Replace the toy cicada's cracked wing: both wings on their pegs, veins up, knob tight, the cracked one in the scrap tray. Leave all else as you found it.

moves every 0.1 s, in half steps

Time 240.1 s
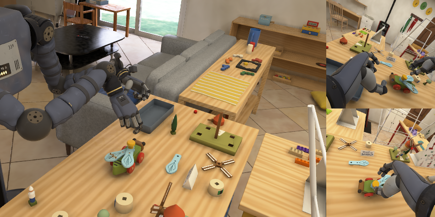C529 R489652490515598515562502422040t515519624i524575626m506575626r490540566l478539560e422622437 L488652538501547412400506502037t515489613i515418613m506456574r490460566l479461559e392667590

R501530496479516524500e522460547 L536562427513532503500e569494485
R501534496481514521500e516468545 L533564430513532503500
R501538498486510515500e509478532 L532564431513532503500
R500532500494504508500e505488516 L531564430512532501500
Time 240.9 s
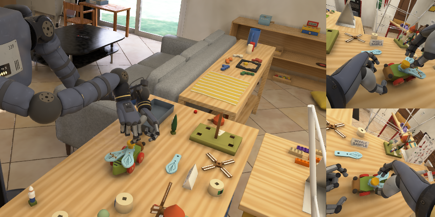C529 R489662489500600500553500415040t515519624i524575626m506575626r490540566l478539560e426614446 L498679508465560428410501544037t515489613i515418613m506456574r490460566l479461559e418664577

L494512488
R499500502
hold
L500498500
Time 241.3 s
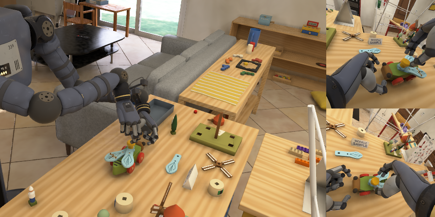C529 R489662489500600500553500415040t515519624i524575626m506575626r490540566l478539560e426615446 L497680507465560428410500544037t515489613i515418613m506456574r490460566l479461559e418664576

R501506498 L496502495
R501518498e501494498 L492512484
R500528497e503494500 L489520474499500502500
R501530496e500502500 L488522473
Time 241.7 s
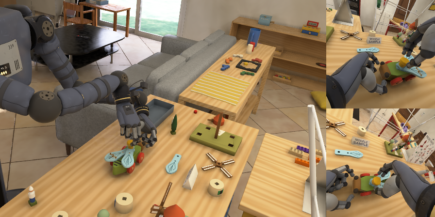C529 R489664489500600500553500415040t515519624i524575626m506575626r490540566l478539560e426614446 L496682504465560428410500544037t515489613i515418613m506456574r490460566l479461559e417665575

R501526498 L490516480
L494508491
R499502502
hold
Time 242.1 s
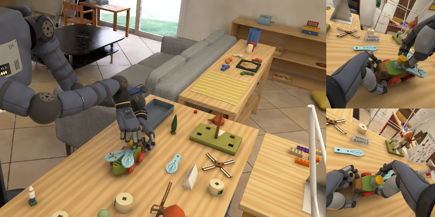C529 R489669489500600500553500415040t515519624i524575626m506575626r490540566l478539560e426615446 L495685501465560428410500544037t515489613i515418613m506456574r490460566l479461559e416666573

hold
Rt500504501i500494500m500494500 Lt501495494i500505494
hold
Rt500505500i500494499m500494499 Lt501496495i501505496
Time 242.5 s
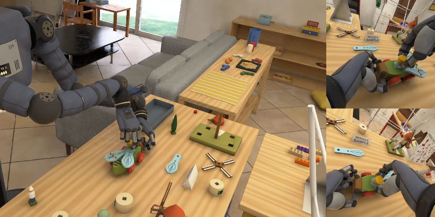C529 R489669488500600500553500415032t515522625i524569626m506569626r490540566l478539560e426615446 L495685501465560428410500544030t516484608i516422608m506456574r490460566l479461559e416666573

Rt500505500i500494500m500494500 Lt501496498i500499500
Rt500505500i500495500m500494500 Lt501495499
Rt500504500i500501500m500498500 Lt500496500i500504499
R499500502500498500500t500506498i499497499m500497498l501500499 Lt501491498i502512496m500501497r500499498l500500498
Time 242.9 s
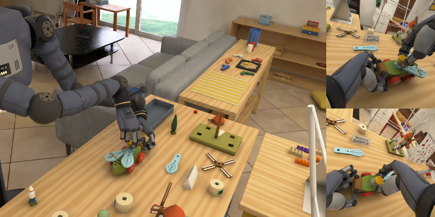C529 R489669488500600500553500415027t515525625i524567626m506566626r490540566l478539560e426615446 L494685501465560428410500544028t516482607i516422608m506456574r490460566l479461559e416666573

R499500502500496500500t501518495i499491497m500492496r500500497l501500498 Lt501485496i503518493m500500497r500500497
R500500500500492500500t502522493i499488497m500489495l501500497 Lt502483495i503517493m500500497r500500497l501500497
R500500500500482500500r500500497 Lt502482495i503518494m500500497r500500497
R501498498500446500500i498488497m500489496r500500497l501500497 Lm500500497r500500497l501499498
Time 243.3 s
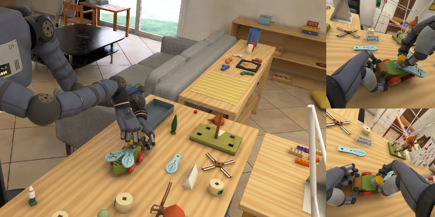C529 R489669489500600500563500422024t516527624i524566625m506566625r490540563l479540557e426615444 L495685501465560428410500544026t516481607i516424607m506456570r490460562l479461556e416666573

R501498498501410498500r500500497e489488409 Lm500500497r500500497l500500498
R500498497503394500500r500500497l500500498 Lt501482494m500500497r500500497l500500498
R498500499502390501500t502524492i498487496m499488495r500500497l500500498e477480402
R499500502502390501500t502527490i498485495m499487494l500500498 Lm500500497r500499497l500499498
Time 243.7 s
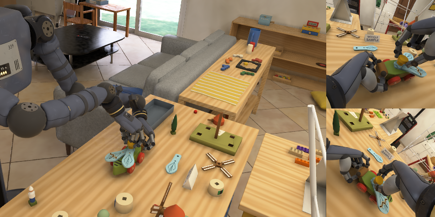C529 R489669488499600499600500491023t516527624i524566625m506565625r490540559l479540554e422612424 L495685501465560428410500544026t516481607i516424608m506456566r490460559l479460554e416666573

R498500503503392500500t502530489i498484495m499485494r500501497l500501498
R498500503503404500500l500501498e485474453 Lm500500497l500499498
R499500502503418500500t503529489
R499500502502426501500r500501499l500501499 Lm500499498r500499499
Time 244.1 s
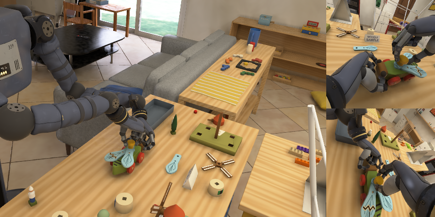C529 R489669488499600500583501556023t515528624i524566625m505565625r490541557l478541552e419607414 L494685501465560428410500544026t516481607i516423608m506456563r490459557l478459552e416666573

R499500502500428500500
R499500502501430498500
R499500502501430498500r500501499 Lr499499499l500499499
R499498502500424500500
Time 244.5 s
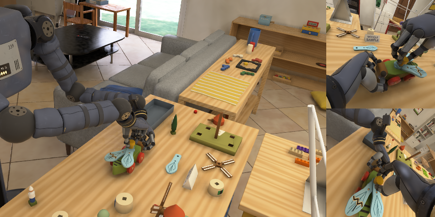C529 R489669488500600499550500586023t515528624i524566625m505565625r490542556l478541551e419610416 L494685501465560428410500544026t516481607i516423608m506455562r490458557l478459551e416666573

R499498502500418500500
R499498502503426500500
R499498502503456500500
hold
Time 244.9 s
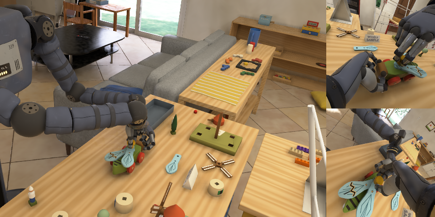C529 R489669488500600500503500600023t515527624i524565625m505564625r490542556l478541551e423613427 L495685501465560428410500544026t516481607i516423608m506455562r490458556l478458551e416666573

hold
hold
R499500502
hold
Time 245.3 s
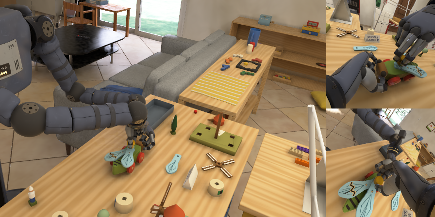C529 R489669488500600500503500600023t515527624i524565625m505564625r490542556l478541551e423613427 L495685501465560428410500544026t516481607i516423608m506455562r490458556l478458551e416666573

hold
Rt502520494i498490497m501491497r500501500
R499500502500502500500t500505499i500498499m500498499r500501500e499490494
R499500502500510500500t500499500i500501500m500501500r500499500e498490486
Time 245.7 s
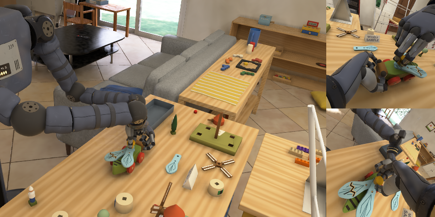C529 R489669488500600500504500600024t515526624i524566625m505565625r490543556l478541551e423613427 L495685501465560428410500544026t516481607i516423608m506455562r490458556l478458551e416666573

R497500500498522499500t500498500i500503500m499502500r500499500e492498474
R498500499498544499500t501498500i500504500m500504500
R500500497498566499500t501496500i500506500m500505500r500500501l500500501
R500500497500576500500t501496500m501506500r500500503
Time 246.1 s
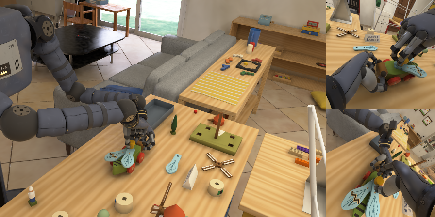C529 R489669488500600499535501594031t515523624i524570625m505569625r490542556l478541551e420611419 L495685501465560428410500544026t516481607i516423608m506455562r490458556l478458551e416666573

R498500499500576500500t500497500m501504500r500499504l501498505
R499500502500572500500t500499500r500499507l500499503e493492480
R499500502502572501500l501497504e490526493
R500500500500580500500t500501500r500499504l501498503e488556509
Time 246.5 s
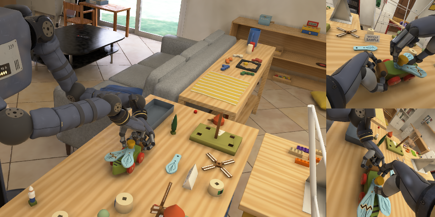C529 R488669488499600500583501556038t515520624i524573625m506573625r491541564l479539556e418611413 L495685501465560428410500544026t516481607i516423608m506455562r490458556l478458551e416666573

R502498497500590500500l501499503
R503500500500598500500r500500502
R502500501497606500500
R502500501497610500500l500501501
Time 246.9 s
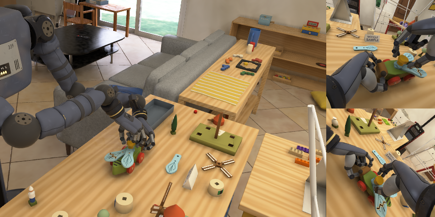C529 R489669489500600501599500485037t515521624i524573625m506573625r491540566l479539559e419619421 L494685501465560428410500544026t516481607i516423608m506455562r490458556l478458551e416666573

R500500500499610502500e528504592
R497502500498610503500e531486601
R497500500496610502500e530468606
R497500500497578500500e520470579
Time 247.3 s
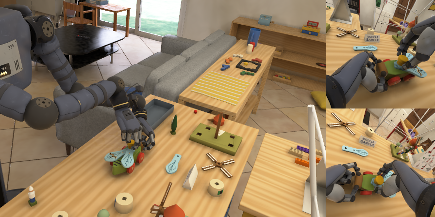C529 R489669489500600501559500419037t515521624i524573625m506573625r491540566l479539559e425617442 L495685501465560428410500544026t516481607i516423608m506455562r490458556l478458551e416666573

R500498500497534500500
hold
hold
R498500499
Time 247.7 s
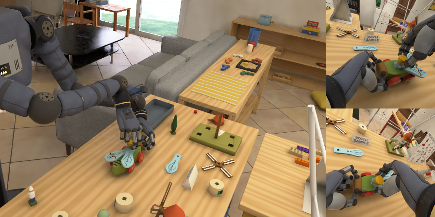C529 R489669488500600500553500415037t515521624i524573625m506573625r491540566l479539559e426615446 L494685501465560428410500544026t516481607i516423608m506455562r490458556l478458551e416666573

hold
Rt500505500i500495500m501495500
hold
R500498497t500505500i500495500m500495500
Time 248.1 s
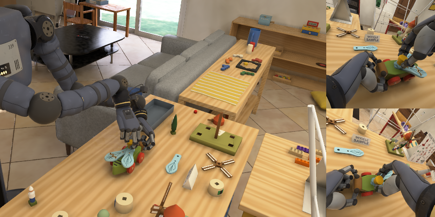C529 R489669488500600500553500415029t515525624i524569625m507569626r491540566l479539559e426615446 L495685501465560428410500544026t516481607i516423608m506455562r490458556l478458551e416666573

Rt500504500i500495500m500494500
Rt500499500i499495500m500494500
R500500500500498500500t500502500i499499500m500499500
R499500502500496500500t501510498i499496499m500497498r499500499l500500499
R499500502500490500500t501519495i499493498m499494497r500500497l500500497
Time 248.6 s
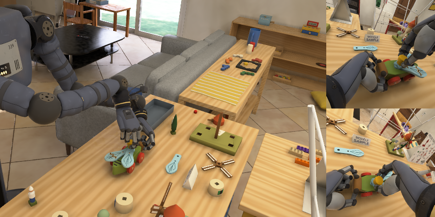C529 R489668488500600500554500416026t515525625i524567626m506566626r490540566l479539559e426615446 L495685501465560428410500544026t516481607i516423608m506455562r490458556l478458551e416666573

R500500500500474500500t502522493i499490497m499491496
R500498500501438498500t501520494r500500497
R501498498501406498500t501520494i498488497m500490496r500500497l501501498e489486406
R500498497502392501500l501501498
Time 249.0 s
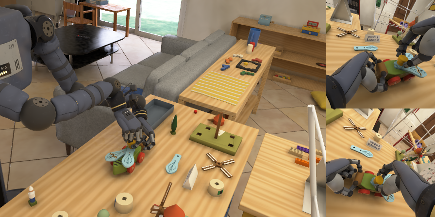C529 R489669488500600500584500446024t515527624i524567626m506566625r490540562l479540556e424614433 L495685501465560428410500544026t516481607i516423608m506455562r490458556l478458551e416666573

R498498499502390501500r500500497l501501498e476480403
R499500502503390500500r500500497l500500498 Lt502482493i502518494r500499500
R499500502503394500500e477480435
R499498502503406500500r500501497l500500498e487470457
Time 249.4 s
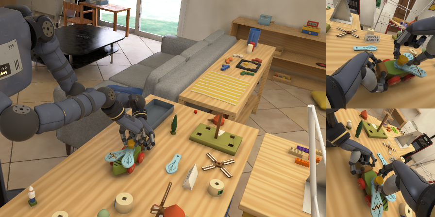C529 R489669488500600499597501524024t515527624i523567626m506565625r490540559l479540553e420610416 L494685501465560428410500544026t516480607i516423608m506455562r490457556l478458551e415666573

R499500502502420501500
R499498502502426501500
R499498502503428500500t501520494r499501499l500501499
R499498502503430500500
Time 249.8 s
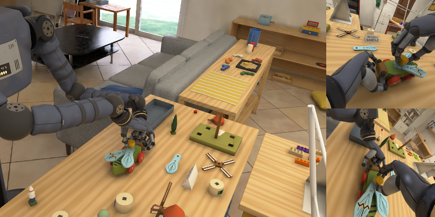C529 R489669488499600499573501568024t515527624i523567626m506566625r491541557l479540552e419608413 L494685501465560428410500544026t516480607i516423608m506455562r490457556l478458551e415666573

R499498502500430500500
R499498502501424498500r500502499
R499498502501418498500
R498498503501430498500
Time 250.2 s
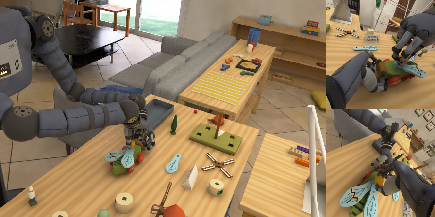C529 R489669488500600500527500596024t514527624i523566626m506565625r490543556l478541551e421613422 L494685501465560428410500544026t516480607i516423608m506455562r490457556l478458551e415666573

R498498503500462500500
hold
hold
hold
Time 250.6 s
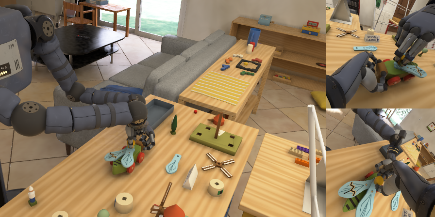C529 R489669488500600500503500600024t514527624i523566626m506565625r490543556l478541551e423613427 L494685501465560428410500544026t516480607i516423608m506455562r490457556l478458551e416666573

hold
hold
Rt501512497i500494498m500495498
R497498500501504498500t500501500i500499500m500499500
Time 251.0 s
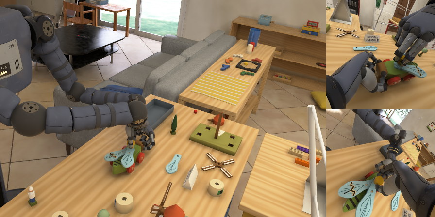C529 R489669488500600500503500600024t514527624i524566626m506565625r490543556l478541551e423613427 L494685501465560428410500544026t516480607i516423608m506455562r490457556l478458551e416666573

R497498500500512500500t500499500i500501500m500501500
R498500499500522500500t500498500i499503500m500503500e495492474
R501500498498544499500t501498500i500505500m500504500
R501500498497566500500t501496500i500507500m500506500r500499502l500499502
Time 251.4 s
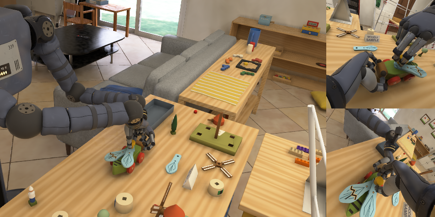C529 R489668488500600500521500598030t513524625i523569626m506568625r490543556l478541551e421612421 L495685501465560428410500544026t516480607i516423608m506455562r490457556l478458551e416666573

R500500497497576500500t501497500i500505500m500504500r500498503l500499503
R498502499500576500500t501498500i500502500r500498507
R499500502501572498500r500500504l501499505e488496476
R499500502500572500500r500499503e488534493
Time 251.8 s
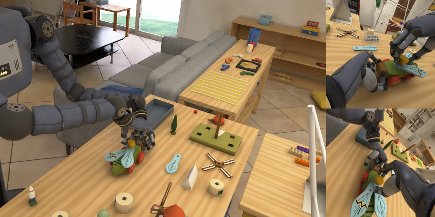C529 R489669488500600499565501576037t514521625i523573626m506572625r490541561l478540554e419608413 L494685501465560428410500544026t516480607i516423608m506455562r490457556l478458551e416666573

R500502500500580500500r500500502l500499504e488558509
R502500497500590500500m501500500l500500502e496552525
R501498498500598500500r500500502l500500502
R500498500497606500500r500500502
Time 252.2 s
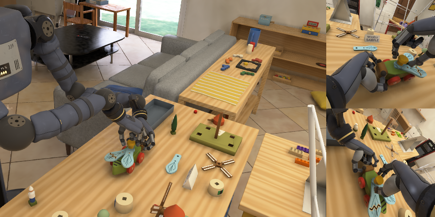C529 R489669488500600501599500516037t514521625i523573626m506572625r490541564l478539559e418618418 L494685501465560428410500544026t516480607i516423608m506455562r490457556l478458551e416666573

R502500501497610500500
R502502501497610500500r500499501e531496591
R499502502499610502500r500499501e535476600
R498500499498610503500e529466603
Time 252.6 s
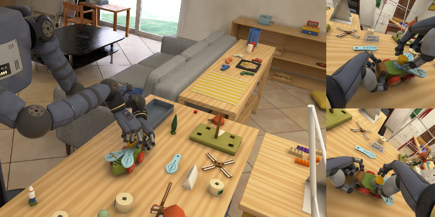C529 R489669488500600501585500447037t514521625i523573626m507572625r490541565l479539560e424618436 L494685501465560428410500544026t516480607i516423608m506455562r490457556l478458551e416666573

R497500500496578502500e519472580
R497498500497534500500
hold
hold
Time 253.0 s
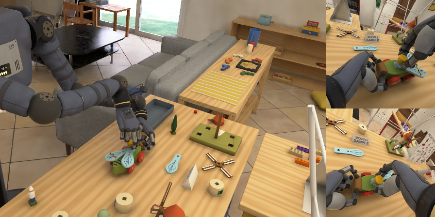C529 R489669488500600500552500415037t514521625i523573626m507572625r490540566l479539560e426615446 L495685501465560428410500544026t516480607i516423608m506455562r490457556l478458551e416666573

hold
hold
hold
hold
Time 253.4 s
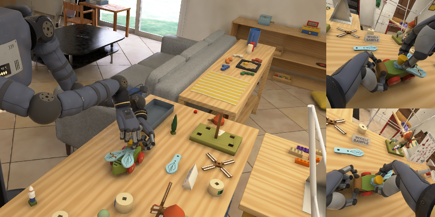C529 R489669488500600500553500415037t514521625i523573626m507572625r490540566l479539560e426615446 L495685501465560428410500544026t516480607i516423608m506455562r490457556l478458551e416666573

hold
R500498500t501506500i500494500m500495500
R502498501
Rt500506500i500494500m500495500
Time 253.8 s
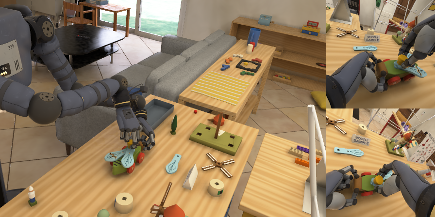C529 R489668488500600500553500415029t515525625i524569626m507569625r490540566l479539560e426615446 L494685501465560428410500544026t516480607i516423608m506455562r490457556l478458551e416666573

Rt500505500i500498500m500495500
R500500500500498500500t500504499i500496499m500498499
R500500500500496500500t501512497i499493498m499495498r500500498l500500498
R500500500500492500500t502518494i499490497m499492496r500500497l501500497
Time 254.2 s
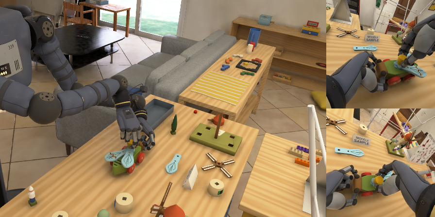C529 R489668488500600500554500416026t515526625i524567626m506567625r490540566l478539559e426615446 L495685501465560428410500544026t516480607i516423608m506455562r490457556l478458551e416666573

R500500500500482500500t501514496i499492498m500494498
R500500500500446500500t501515496i499491498m500493498r500500497l501501497
R501500498500410500500r500500497e489484409
R500498497501394498500i499490498l500500498
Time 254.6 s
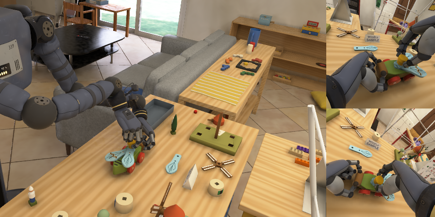C529 R489668489500600499582500443024t515527624i524567626m506566625r490540562l479540555e425613435 L495685501465560428410500544026t517480607i516423608m506455562r490457556l478458551e416666573

R498500499503390500500t502517495i499490497m500492497r500500497l500500498
R500500500502388501500t502519494i498489497m500491497l500500498e474484415
R499500502502392501500t502520494i498489497r500501497l500501498
R499500502503406500500l500501498e485472453
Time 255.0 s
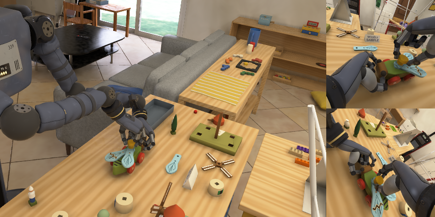C529 R489668488499600499599501511024t515527624i524566626m506566625r490540559l479540553e420610417 L495685501465560428410500544026t516480607i516423608m506455562r490457556l478458551e416666573

R499500502503418500500
R499500502501424498500r499501499l500501498
R499498502501428498500
R499498502502430501500
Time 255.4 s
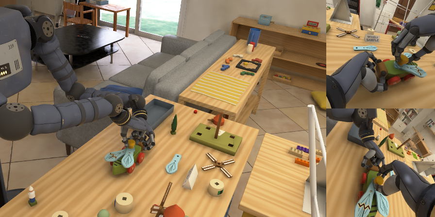C529 R489668488500600499571500571024t515527624i524566626m506566625r490541557l478542551e419607413 L494685501465560428410500544026t516480607i516423608m506455562r490457556l478458551e416666573

R499498502502430501500r500501499
R499498502501424498500
R499498502501418498500
R498498503501426498500
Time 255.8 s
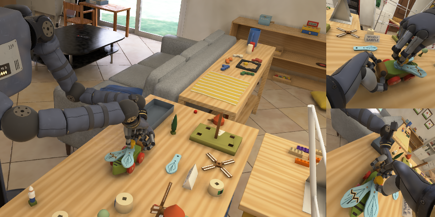C529 R489669488500600500522500597024t515527624i524566626m506566625r490542556l478542551e421613421 L494685501465560428410500544026t516480607i516423608m506455562r490457556l478458551e416666573

R498498503501456498500
R498498503500484500500
hold
hold
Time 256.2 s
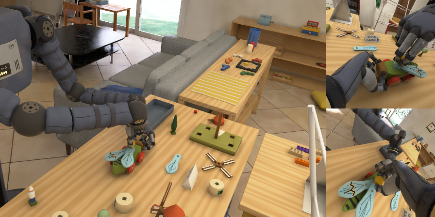C529 R489668488500600500503500600024t515527624i524566626m506566625r490542556l478542551e423613427 L495685501465560428410500544026t516480607i516423608m506455562r490457556l478458551e416666573

hold
hold
R499500502500502500500t501514497i499493498m500494498r500501500
R499500502500504500500t500503500i500498500m500499500r500501500
